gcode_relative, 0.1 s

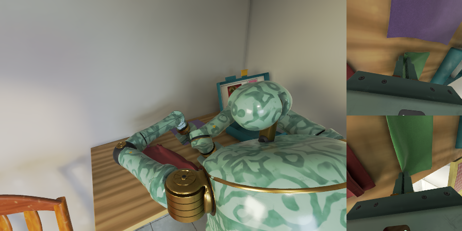R 397 34 20, 13 -45 -88, 23 -85 47, 3. L 603 84 21, 12 -46 -88, 21 -86 47, 8. Base. Camera -150 305 544, 91 -14 -40, -18 -98 -8

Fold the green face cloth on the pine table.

T1 G91 G1 X-1.8 Y5.2 Z1.2 A0.3 B0.4 C-0.5 S20.8
T2 G91 G1 X-0.3 Y5.0 Z1.2 A0.7 B0.1 C0.0 S21.0
